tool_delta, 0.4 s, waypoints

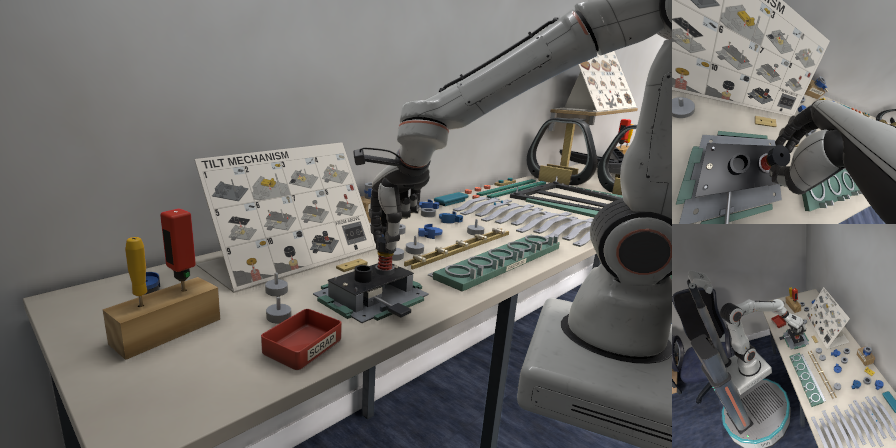R 114 353 978, 1 100 0, -16 0 99, 35, tips 21 38 176, 34 94 178, 9 94 178, -14 58 84, -30 58 76. Base. Camera 476, 0 31 95, 100 -1 0

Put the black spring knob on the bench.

R501500493500500500485t501512497i499492498m500494498r499502496l500501497 B500500500
